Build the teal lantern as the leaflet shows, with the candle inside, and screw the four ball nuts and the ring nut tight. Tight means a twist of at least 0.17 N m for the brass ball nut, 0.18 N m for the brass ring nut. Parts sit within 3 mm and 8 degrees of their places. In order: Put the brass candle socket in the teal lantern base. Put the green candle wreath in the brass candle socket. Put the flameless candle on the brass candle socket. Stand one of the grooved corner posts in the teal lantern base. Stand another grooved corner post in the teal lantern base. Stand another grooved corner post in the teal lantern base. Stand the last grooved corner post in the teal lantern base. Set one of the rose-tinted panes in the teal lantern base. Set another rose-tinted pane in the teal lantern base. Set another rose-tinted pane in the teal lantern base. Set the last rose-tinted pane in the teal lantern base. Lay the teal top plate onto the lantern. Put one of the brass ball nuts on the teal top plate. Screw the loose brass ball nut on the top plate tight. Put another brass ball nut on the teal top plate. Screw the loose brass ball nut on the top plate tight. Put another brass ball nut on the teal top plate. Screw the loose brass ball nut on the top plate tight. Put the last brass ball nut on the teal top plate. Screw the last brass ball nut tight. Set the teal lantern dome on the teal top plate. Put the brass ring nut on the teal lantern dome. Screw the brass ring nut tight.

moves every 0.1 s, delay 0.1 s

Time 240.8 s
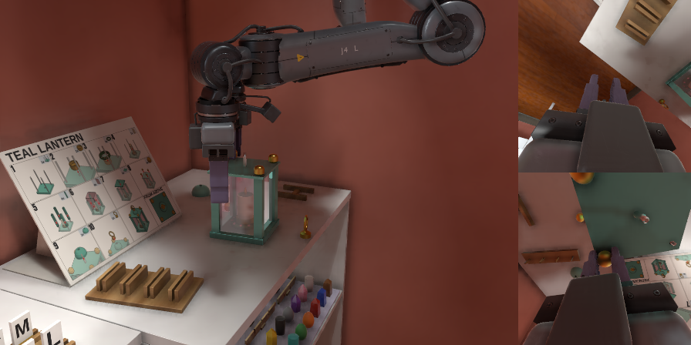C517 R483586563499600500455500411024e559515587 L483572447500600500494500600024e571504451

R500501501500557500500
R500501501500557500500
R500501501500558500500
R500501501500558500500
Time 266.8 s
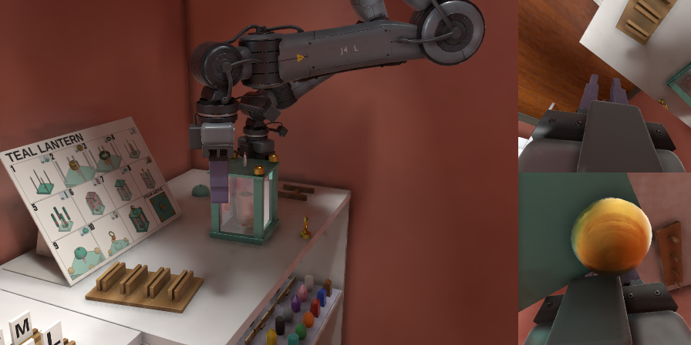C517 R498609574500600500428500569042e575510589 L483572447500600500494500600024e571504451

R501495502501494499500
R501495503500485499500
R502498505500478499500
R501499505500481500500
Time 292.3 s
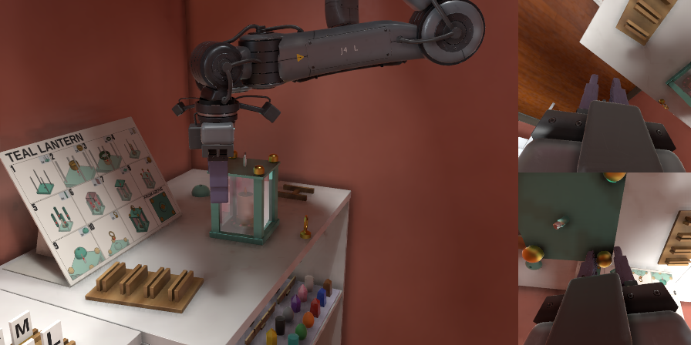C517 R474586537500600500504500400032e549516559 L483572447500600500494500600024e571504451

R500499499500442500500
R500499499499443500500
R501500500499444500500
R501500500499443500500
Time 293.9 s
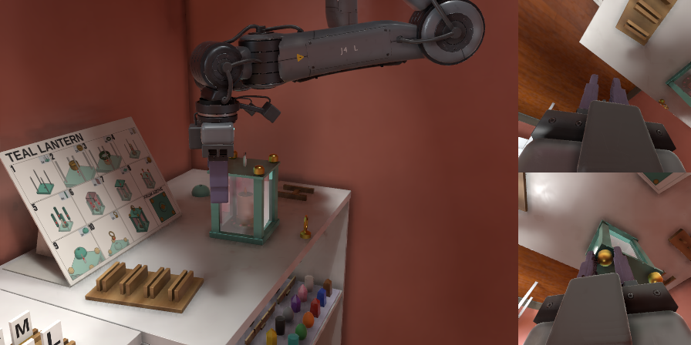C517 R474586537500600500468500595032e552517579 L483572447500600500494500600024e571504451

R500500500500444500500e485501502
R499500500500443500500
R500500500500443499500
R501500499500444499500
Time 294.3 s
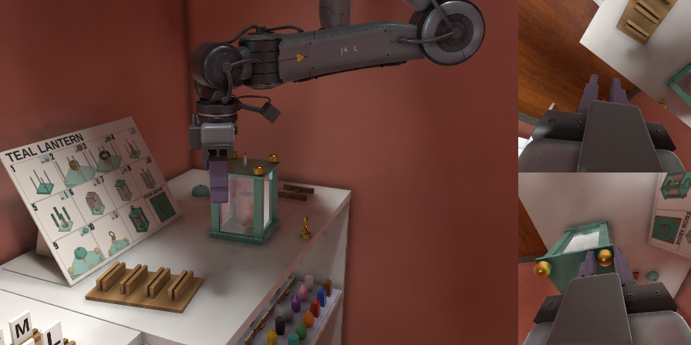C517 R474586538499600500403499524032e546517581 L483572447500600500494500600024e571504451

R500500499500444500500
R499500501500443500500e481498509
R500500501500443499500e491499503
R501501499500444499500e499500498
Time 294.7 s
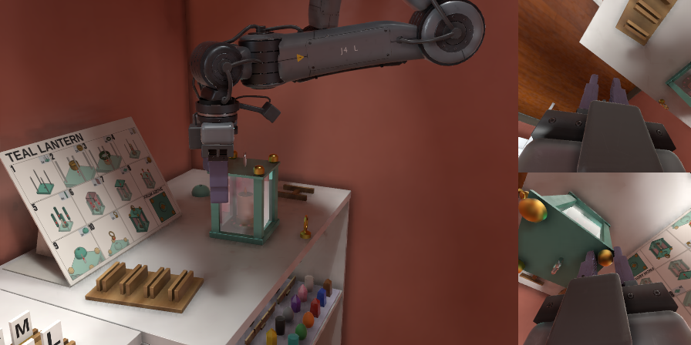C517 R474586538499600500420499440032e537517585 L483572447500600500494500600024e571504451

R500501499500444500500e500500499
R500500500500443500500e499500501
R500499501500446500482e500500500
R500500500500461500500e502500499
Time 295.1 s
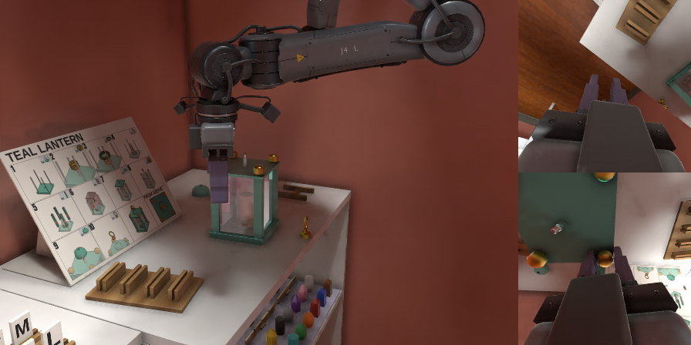C517 R474586537500600500495500400032e537517584 L483572447500600500494500600024e571504451

R500500500500478500500e502500499
R500500500500490500500
hold
hold
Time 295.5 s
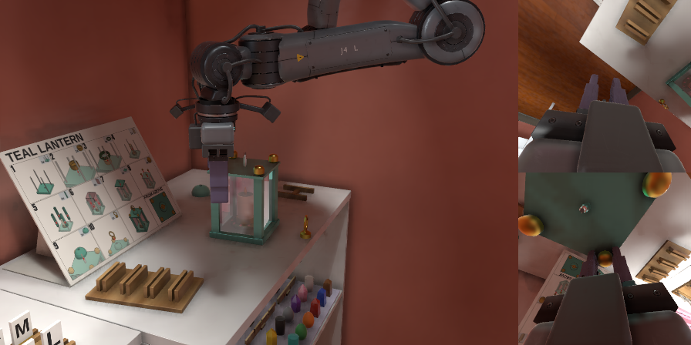C517 R474586537500600500534500406028e537517584 L483572447500600500494500600024e571504451

hold
hold
R500501500500525500500
R500501500500549500500
R500501500500557500500
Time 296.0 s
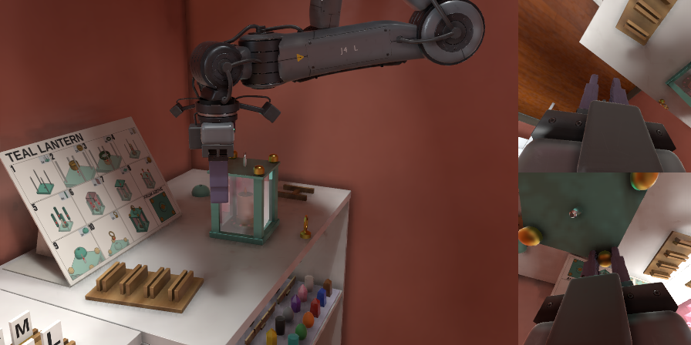C517 R474586537500600500510500401024e539517583 L483572447500600500494500600024e571504451

R500501500500558500500
R500501501500558500500
R500501501500558500500
R500501501500558500500
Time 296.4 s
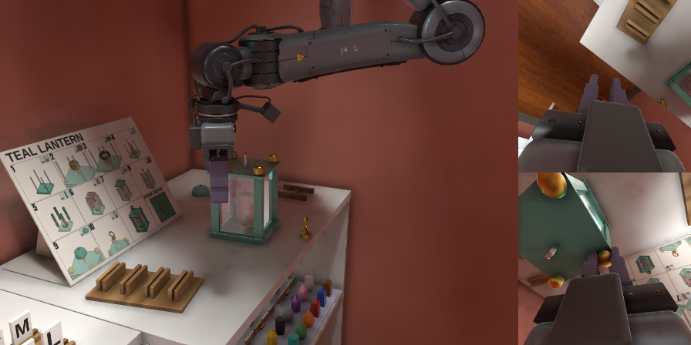C517 R474586537499600500438500421024e547517581 L483572447500600500494500600024e571504451

R500501501500558500500
R500501501500558500500
R501501501500558500500
R501501501500557500500
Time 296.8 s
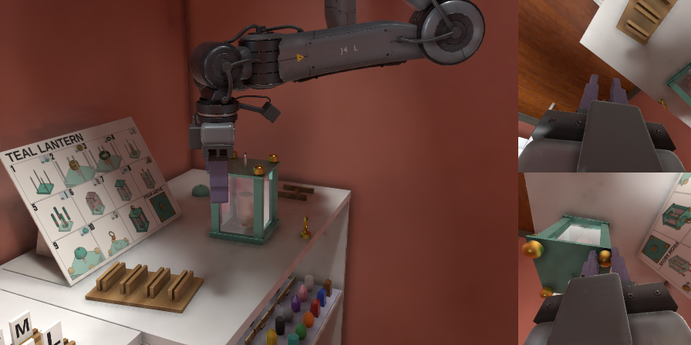C517 R474586537500600501400500510024e551517579 L483572447500600500494500600024e571504451

R501501501500557500500
R501501501500557500500
R502501501500558500500
R502501501500558500500
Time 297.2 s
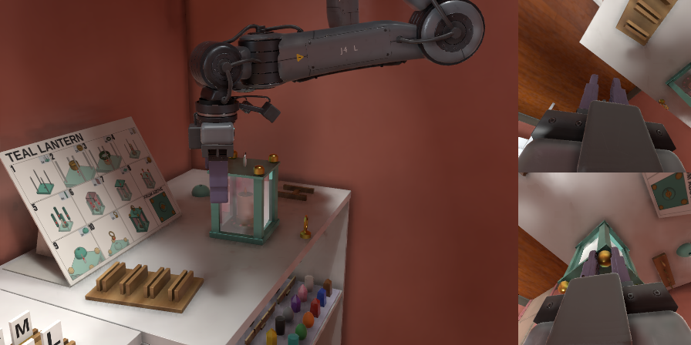C517 R474586537500600501435500576024e553517578 L483572447500600500494500600024e571504451

R502501500500557500500
R502501500500557500500
R502501500500558499500
R502501500499558499500e495501485
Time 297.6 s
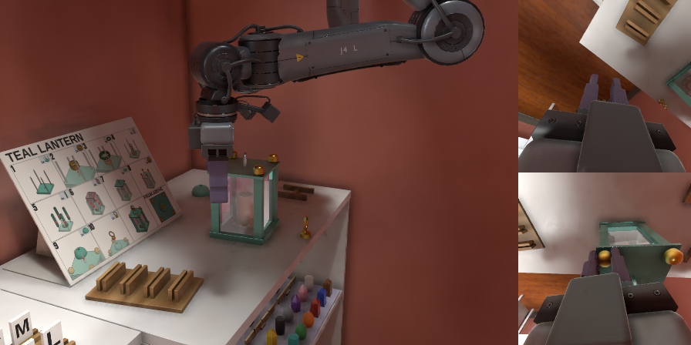C517 R474586537500600500529500596024e553517575 L483572447500600500494500600024e571504451

R502501499500557500500
R502501499500557500500
R501501499499557500500
R501501499499557500500
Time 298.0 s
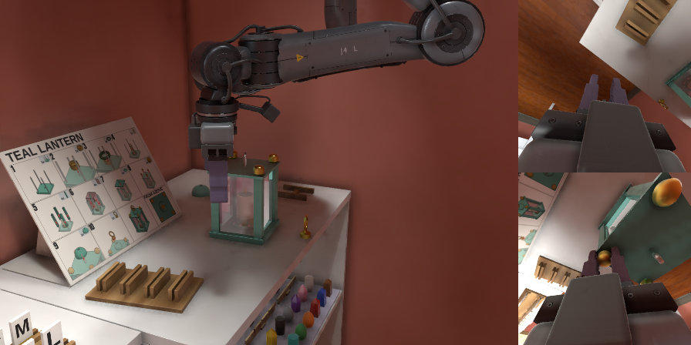C517 R474586538500600500592500538024e550518570 L483572447500600500494500600024e571504451

R501501499500558500500e497497475
R501501499500558500500e499497483
R501501499499558500500e501498492
R501500499499557500500e502499498
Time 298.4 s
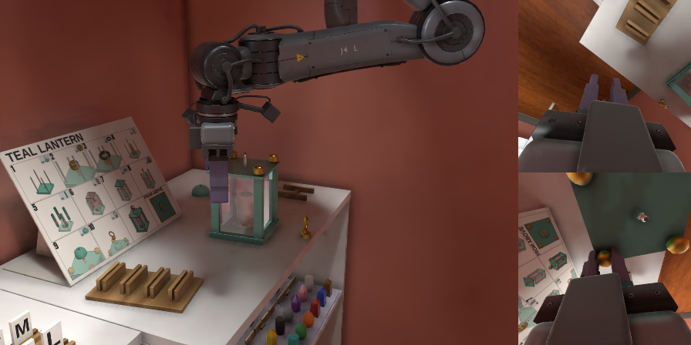C517 R474586538500600500588500453024e549517561 L483572447500600500494500600024e571504451

R501500499500557500500e500500500
R500500499500558499500e499499498
R500500499500556499500e499499495
R500500500500540500500e500499495
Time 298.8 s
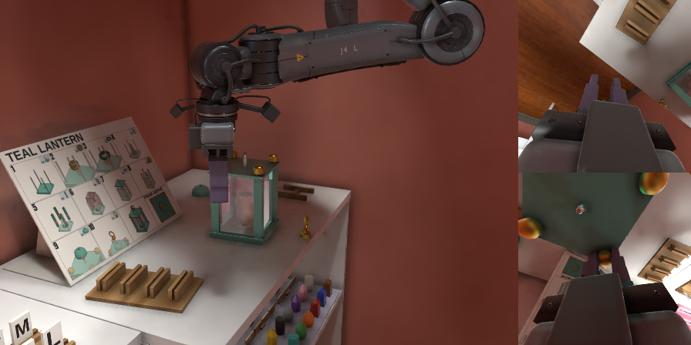C517 R474586537500600500521500402025e549517560 L483572447500600500494500600024e571504451

R500500500500523500500e501500498
R500500500500511500500
hold
hold
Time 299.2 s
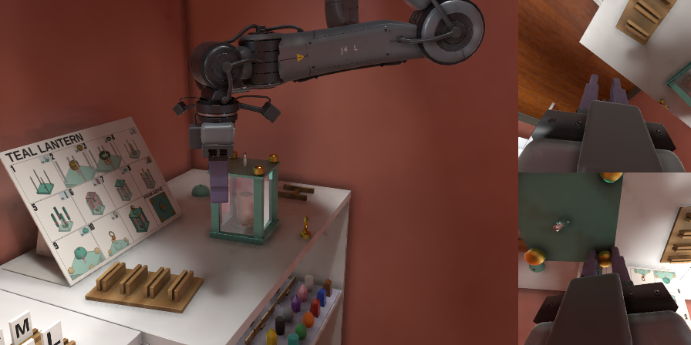C517 R474586537500600500490500401024e549516559 L483572447500600500494500600024e571504452

R500500500500501500515
R500500500500501500508
hold
hold
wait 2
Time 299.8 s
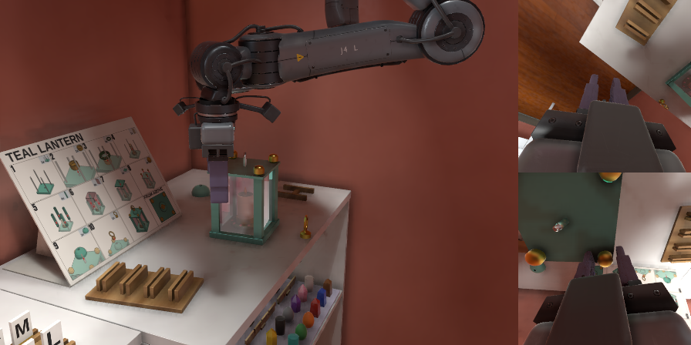C517 R474586537500600500489500401035e549516559 L483572447500600500494500600024e571504452

hold
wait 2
R499495500500494500500
R499489500500487500500e492505530
R499480500500477500500e487505549
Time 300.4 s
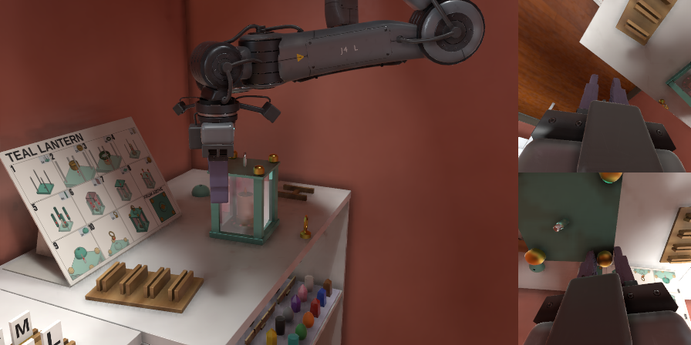C517 R474585537500600500492500400032e548516560 L483572447500600500494500600024e571504452

R500473502500467500540e482502555
R500471506500462500540
R498475512500461499540
R494487529499463499540
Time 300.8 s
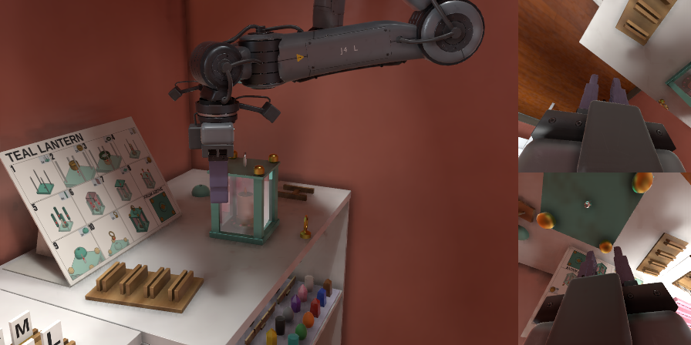C517 R474575538499600500537501407032e541517582 L483572447500600500494500600024e571504452

R489500545499467500540
R489508552500470500537
R488511555500471500500
R488515555500471500500
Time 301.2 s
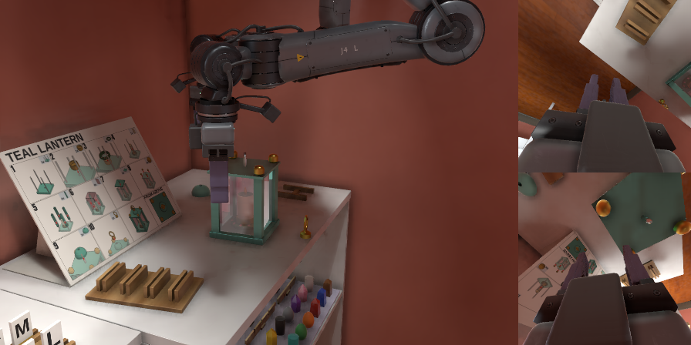C517 R470572553500600500575500434061e548517584 L483572447500600500494500600024e571504452

R488519553500471501500
R489526550501471501500
R490532547501471500500
R489536544500472500500
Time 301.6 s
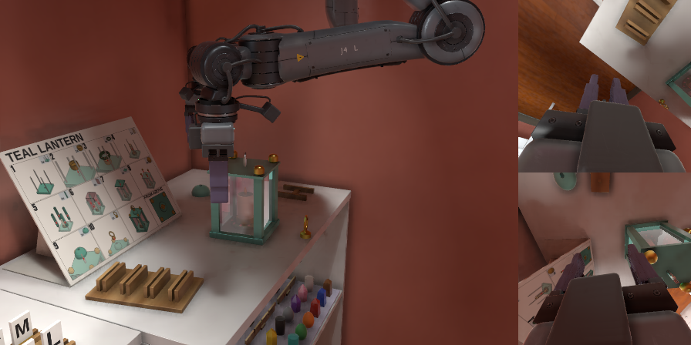C517 R464582580500600499598500479076e550517572 L483572447500600500494500600024e571504451

R489538542500472501500
R490539541501472501500
R490539541501472501500
R490536539500473501500
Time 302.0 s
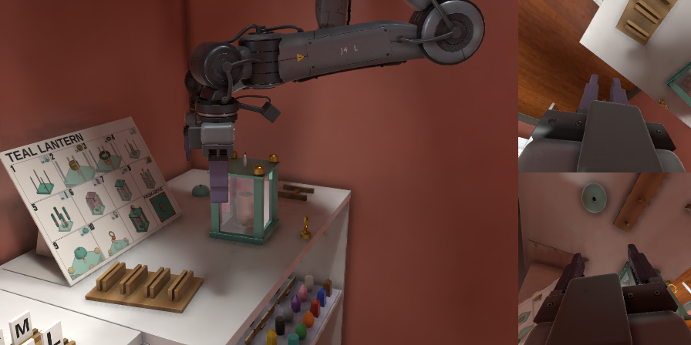C517 R460599599501600500597499522076e540517569 L483572447500600500494500600024e571504451

R491532535500476501500
R493523526500483501500
R495513515500490501500
R498506506
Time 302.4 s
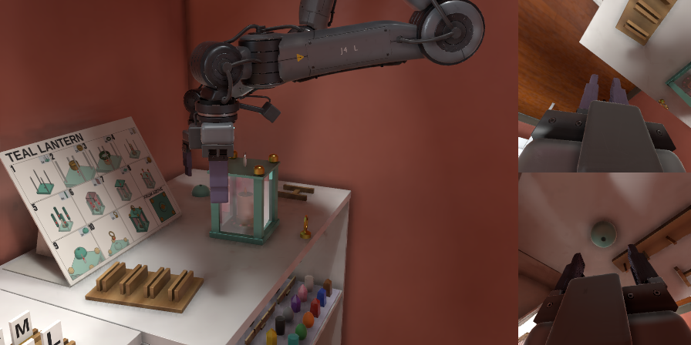C517 R457612613501600500585499553076e529516579 L483572447500600500494500600024e571504451

R499502502500499500500
hold
hold
R500507500
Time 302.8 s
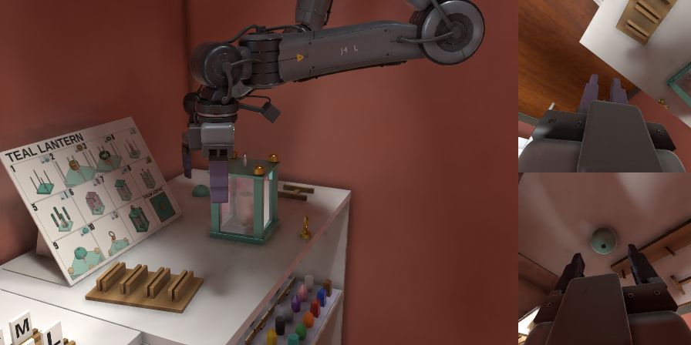C517 R456614615500600499581500558076e527515581 L483572447500600500494500600024e571504451

R499516500
R498525500
R498530501501500501500
R499524501
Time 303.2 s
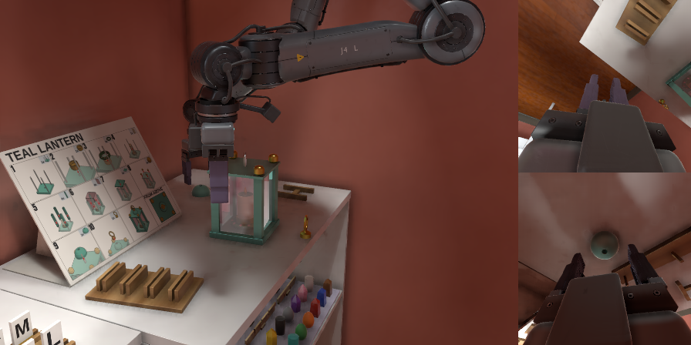C517 R455621615501600499581500558076e522514584 L483572447500600500494500600024e571504451

R500515499500500500471
R500507500
R500503500
hold
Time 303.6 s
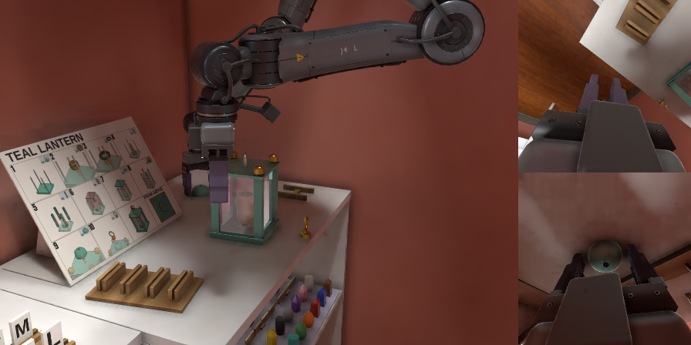C517 R455629615500600500581500558076e513511588 L483572447500600500494500600024e571504451

R500500500
hold
hold
hold
R500493500
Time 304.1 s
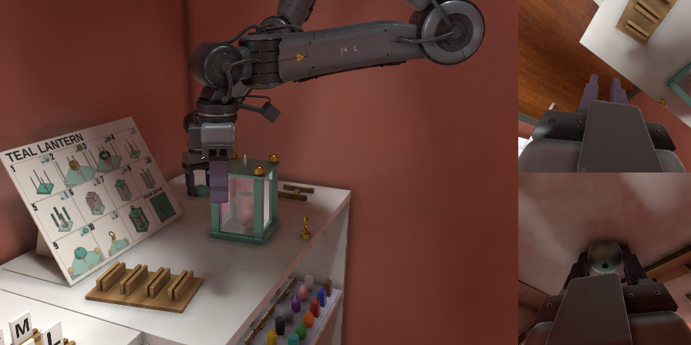C517 R455629616500600500581500558056e513511588 L483572447500600500494500600024e571504451

R501484498500499500500
R504475493500496500500
R507467487500493500500
R512461478500489500500
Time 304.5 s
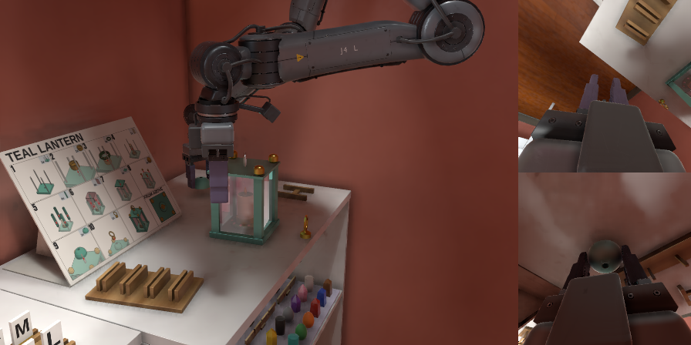C517 R456620614500600500579500562056e522514583 L483572447500600500494500600024e571504451

R515458470500485500500
R517458466500483500500
R517458466500482499500
R517458466499482499500
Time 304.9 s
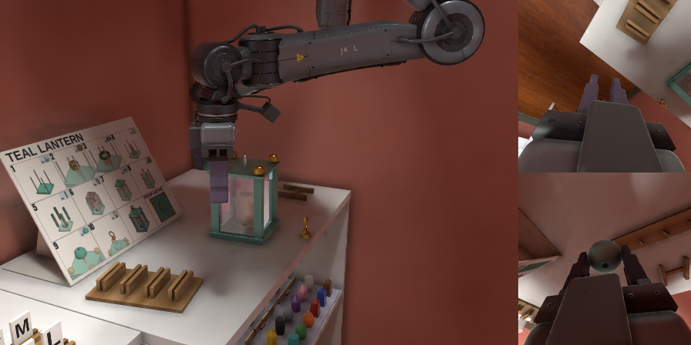C517 R463602601499600501563500578056e543518575 L483572447500600500494500600024e571504451

R517458466499482500500
R519461464500482500500
R520464462500482499500
R522472457500481499500
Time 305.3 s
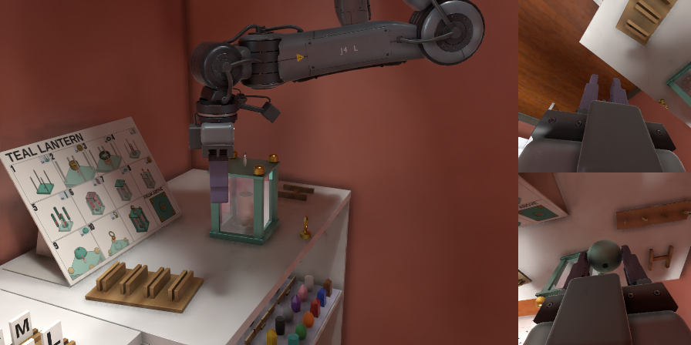C517 R471584585499600501539500592056e558516571 L483572447500600500494500600024e571504451

R523480454500481499500
R525487451499482500500
R525493450499483500500
R525496452500483500500
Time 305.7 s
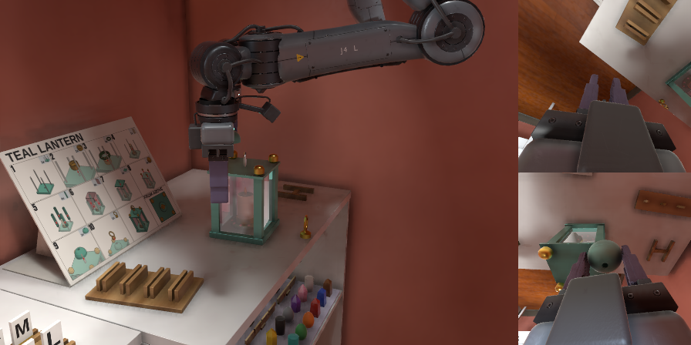C517 R482575564500600500513500599056e570513575 L483572447500600500494500600024e571504451

R522497456500484500500
R516498466499488499500
R511499478499493499500
R506500489499496500500
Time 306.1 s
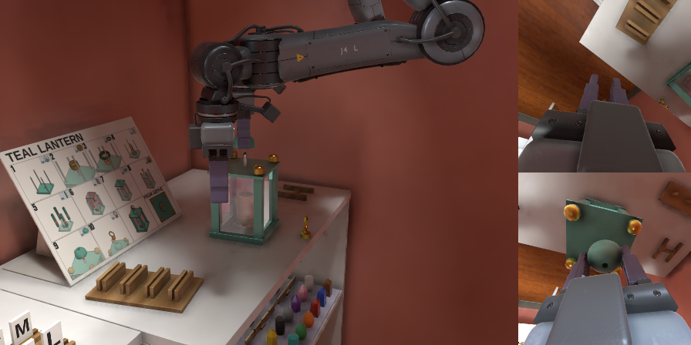C517 R491574548500600500492500600056e572512585 L483572447500600500494500600024e571504451

R502500497
R500500499500500500500
hold
hold
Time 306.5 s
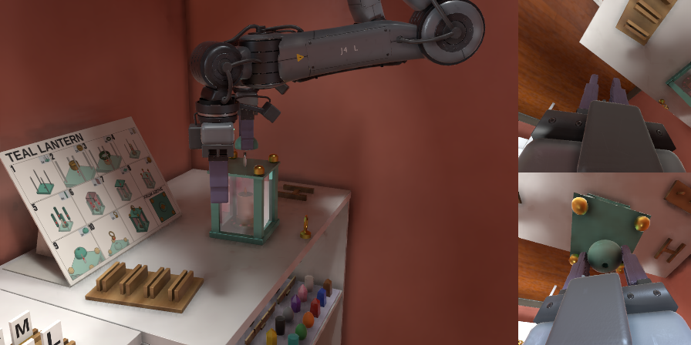C517 R492574546500600500490500599056e572512586 L483572447500600500494500600024e571504451

R498504501
R497508500
R497510500
R499511500
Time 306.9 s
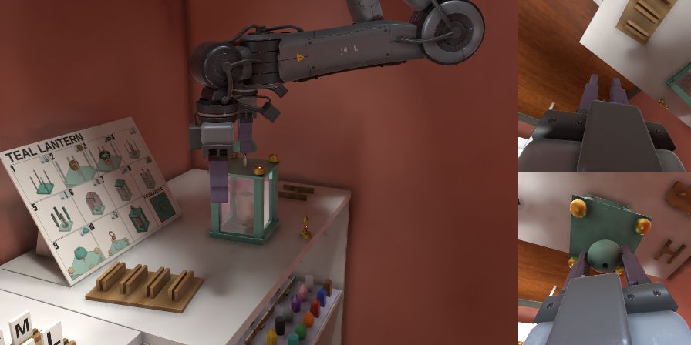C517 R491577546500600500490500599056e572512586 L483572447500600500494500600024e571504451

R500511501
R501511500
R501512500
R500512500
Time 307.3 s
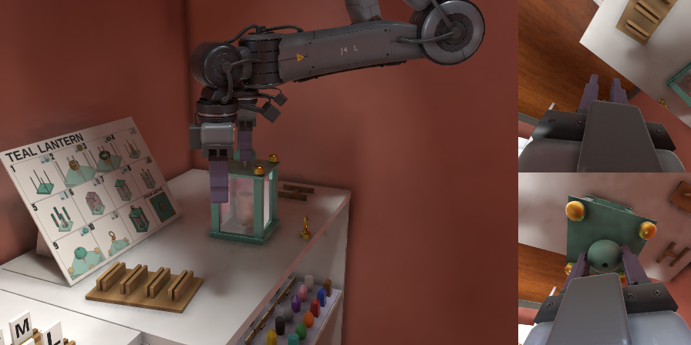C517 R491582546500600500490500599056e570512587 L483572447500600500494500600024e571504451

R500511500
R500509500
R500505501
hold
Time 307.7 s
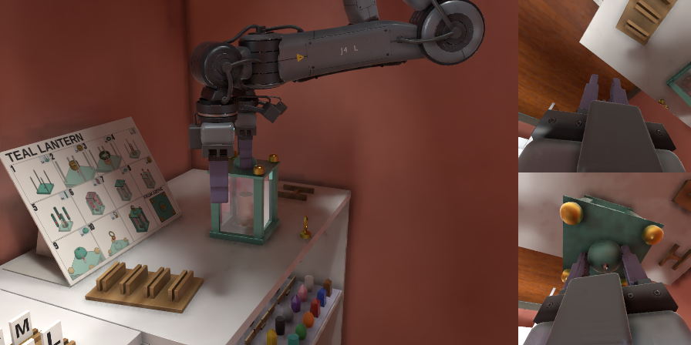C517 R491586546500600500490500599056e569513588 L483572447500600500494500600024e571504451

hold
R500500500500500500516
hold
hold
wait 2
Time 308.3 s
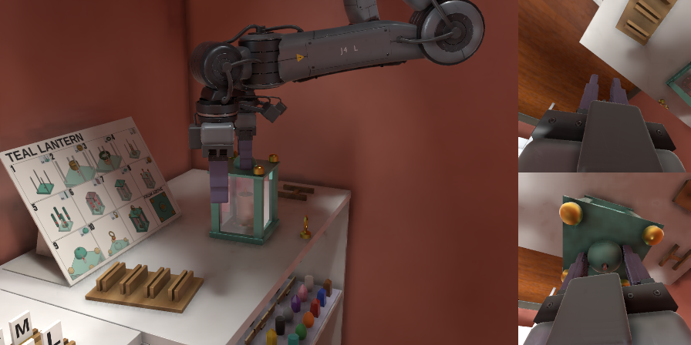C517 R491586546500600500490500599069e569513587 L483572447500600500494500600024e571504451

hold
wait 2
R500493500
R500484500
R498471501
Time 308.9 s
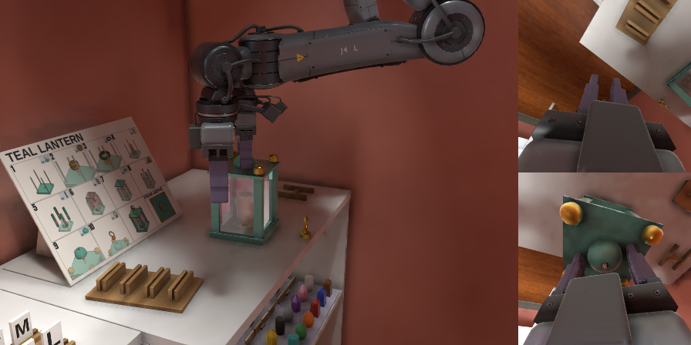C517 R491585546500600500490500599072e569513587 L483572447500600500494500600024e571504451

R494463504e507500484
R485473512
R476487519
R477496518
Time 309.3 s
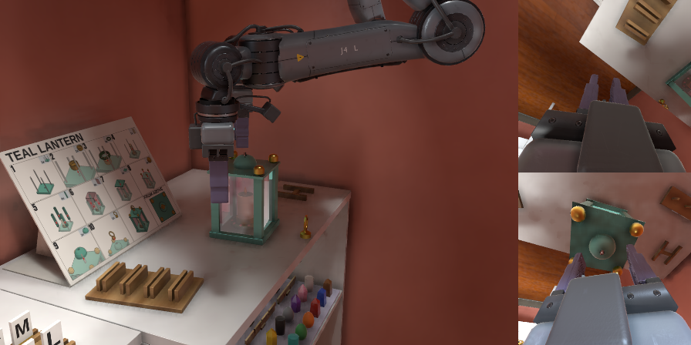C517 R488572549500600500490500599072e572513581 L483572447500600500494500600024e571504451

R485500513
R493501506
hold
hold
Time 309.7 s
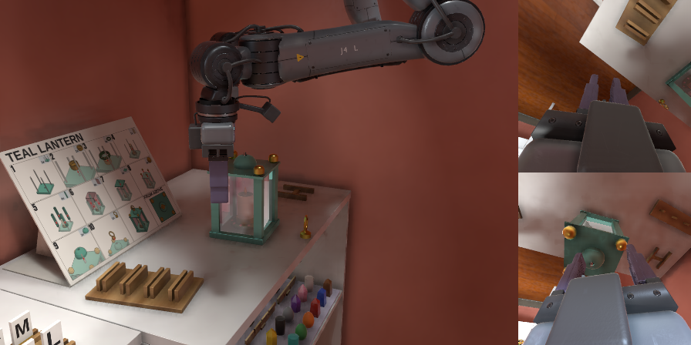C517 R480571554500600500490500599072e568514575 L483572447500600500494500600024e571504451

hold
hold
B494503496
B484509490
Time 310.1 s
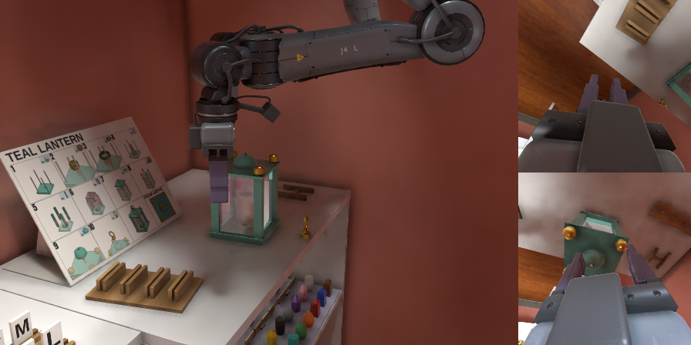C517 R480571554500600500490500599072e567514576 L483572447500600500494500600024e571504451

B473516483
B464522477
B457526471
B452529467
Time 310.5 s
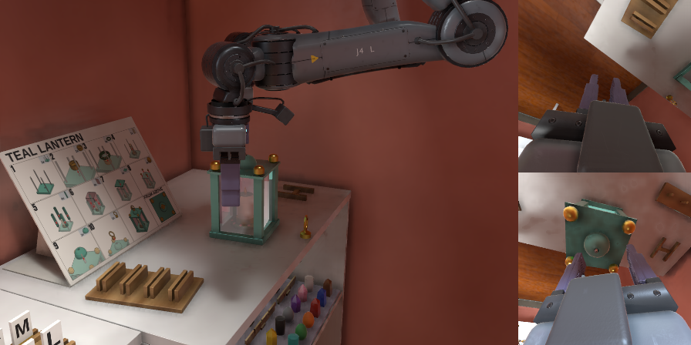C517 R492571549500600500495500600072e580514566 L489572442500600500499500600024e577504442

B448532466
B447533465
B449531466
R499500501 B453528469
